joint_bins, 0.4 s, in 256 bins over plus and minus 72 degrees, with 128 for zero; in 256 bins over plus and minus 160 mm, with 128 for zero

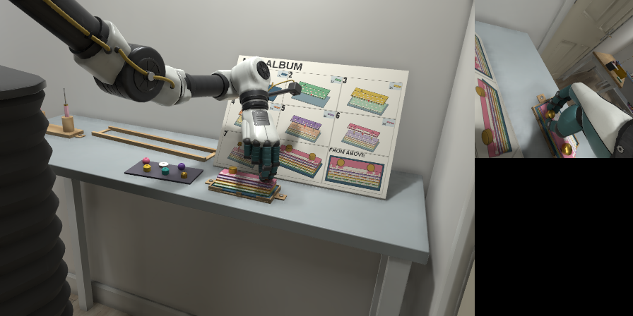R joints 45 -1 39 -30 -108 128, 514 -312 45, 0 0 -100, -65 -76 0, 16, tips 14 29 124, 25 59 125, 6 61 125, -10 43 56, -22 42 51. Torso joints 416. Base. Camera -176 -749 390, 75 56 -36, 61 -79 4

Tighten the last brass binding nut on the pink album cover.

108 126 161 112 142 80 87 128 125 128 127 136 128 128 135 128 128 125 132 128 127 132 128 128 128 128
